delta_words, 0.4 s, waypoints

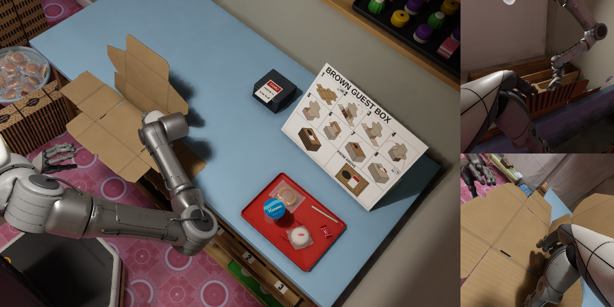R -138 1363 857, 10 99 13, -70 -2 71, 104, tips 9 -10 133, 25 111 135, 7 112 135, -11 113 132. L -441 1490 816, 96 13 26, -15 99 4, 104, tips 9 10 133, 25 -112 135, 6 -113 135, -11 -114 131. Base. Camera 2213, 7 86 50, 100 -8 0

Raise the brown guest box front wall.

R right 0t500500500i500502500m500500500r500500500 L right 17 down 14 tipaway 4 tipright 2t500500501i500500500m500500500 B500500500
